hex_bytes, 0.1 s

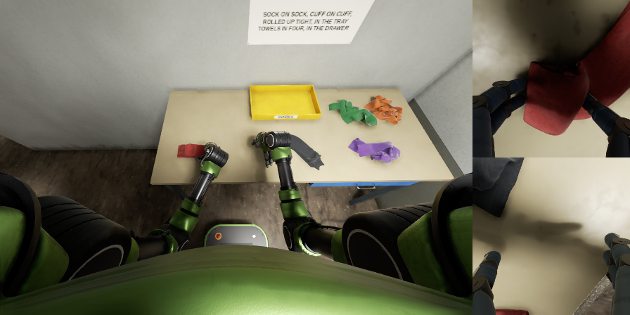R 131 796 427, 0 100 0, 51 0 -86, 126, tips 0 -75 145, 12 74 147, -12 74 147. L -120 829 404, -5 99 11, -42 -12 90, 65, tips 0 42 146, 12 -40 147, -12 -41 147. Base. Head 0 63. Camera 1674, 0 89 45, 100 0 0

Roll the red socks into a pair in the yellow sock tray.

8008008008008008000008008008008008008008008008007FD7F77FF7F07FB7FFA258007C7800800836800800837800800800800800800
